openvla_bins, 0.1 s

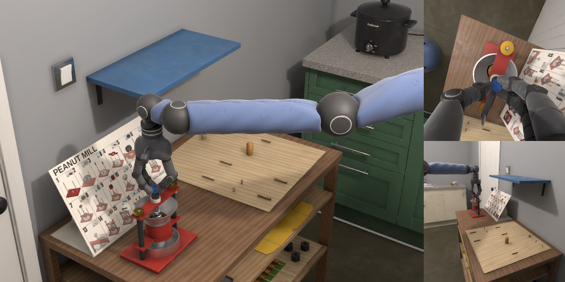R -165 134 1938, 2 86 50, -95 -14 27, 6, tips 0 -14 175, 15 15 176, -15 15 177. Base. Camera 2129, -1 -86 -51

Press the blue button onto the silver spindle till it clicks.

128 129 128 128 128 128 0 128 129 127 128 128 128 128 128 128 128 128 128
